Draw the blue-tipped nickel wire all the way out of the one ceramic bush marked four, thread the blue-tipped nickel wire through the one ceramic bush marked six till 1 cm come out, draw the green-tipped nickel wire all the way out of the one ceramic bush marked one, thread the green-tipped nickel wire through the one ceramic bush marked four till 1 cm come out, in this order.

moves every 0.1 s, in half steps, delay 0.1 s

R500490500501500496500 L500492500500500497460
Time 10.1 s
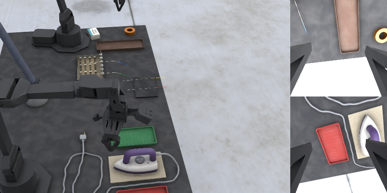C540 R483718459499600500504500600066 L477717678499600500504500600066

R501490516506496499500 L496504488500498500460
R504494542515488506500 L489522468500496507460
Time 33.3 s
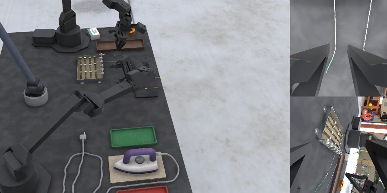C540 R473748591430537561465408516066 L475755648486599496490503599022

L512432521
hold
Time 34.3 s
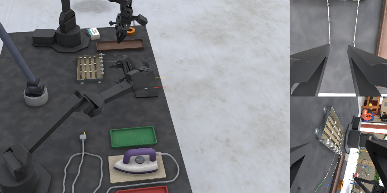C540 R473748591430537561465408516066 L476749651486599496489503599022

hold
hold
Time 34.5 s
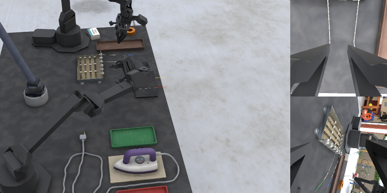C540 R473748591430537561465408516066 L476749651486599496489503599022

done
